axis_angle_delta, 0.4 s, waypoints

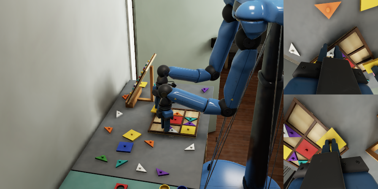R 496 -30 866, 15 14 -98, 69 -72 0, 10. L 448 172 858, 0 0 -100, 46 -89 0, 25. Base. Camera 408 1610 1858, 10 -87 -48, -100 -9 -4

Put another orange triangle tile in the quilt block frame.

right position: -3.0 -3.3 -0.8; rotation: -0.32 -0.16 0.93 5.0; gripper: 0.0
left position: 6.7 5.8 -0.2; rotation: -0.01 0.01 -1.00 20.6
base: 0.0 0.0 0.0
